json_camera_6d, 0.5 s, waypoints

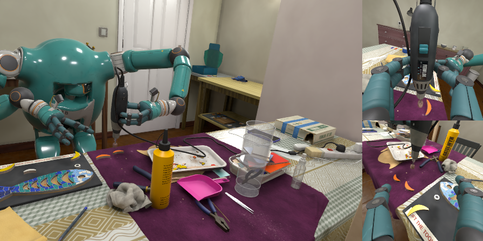R -340 47 857, 85 53 -4, -12 12 -99, 126, tips 0 -75 145, 12 74 147, -12 74 146. L -198 -23 831, -76 13 -63, -61 -48 63, 39, tips 0 28 145, 12 -29 146, -12 -28 146. Base. Camera 450, 11 -94 -32
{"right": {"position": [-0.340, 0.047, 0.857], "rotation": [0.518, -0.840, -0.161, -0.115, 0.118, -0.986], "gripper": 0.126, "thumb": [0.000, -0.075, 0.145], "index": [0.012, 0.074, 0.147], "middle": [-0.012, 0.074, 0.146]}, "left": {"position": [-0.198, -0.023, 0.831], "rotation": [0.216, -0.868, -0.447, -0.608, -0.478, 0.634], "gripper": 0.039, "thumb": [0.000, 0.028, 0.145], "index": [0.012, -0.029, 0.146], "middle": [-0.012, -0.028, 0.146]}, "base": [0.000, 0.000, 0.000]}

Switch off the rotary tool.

{"right": {"position": [-0.301, -0.059, 0.842], "rotation": [0.536, -0.806, -0.250, -0.099, 0.233, -0.967], "gripper": 0.126, "thumb": [0.000, -0.076, 0.145], "index": [0.012, 0.074, 0.147], "middle": [-0.012, 0.074, 0.147]}, "left": {"position": [-0.177, -0.064, 0.886], "rotation": [0.125, -0.936, -0.329, -0.864, -0.266, 0.428], "gripper": 0.025, "thumb": [0.000, -0.003, 0.131], "index": [0.012, -0.002, 0.137], "middle": [-0.012, -0.001, 0.137]}, "base": [0.000, 0.000, 0.000]}
